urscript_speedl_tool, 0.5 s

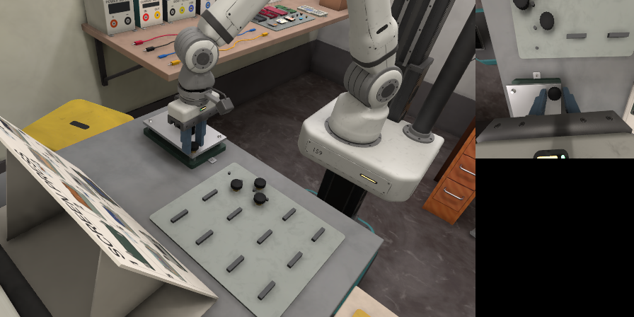R -51 484 625, 0 100 0, -62 0 -79, 32. Camera 544, 7 63 77, 99 -11 0

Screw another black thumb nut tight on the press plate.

speedl(in_tool([0.000, 0.001, -0.017, 0.00, 0.00, 0.00]), a=5)
rq_move(174)
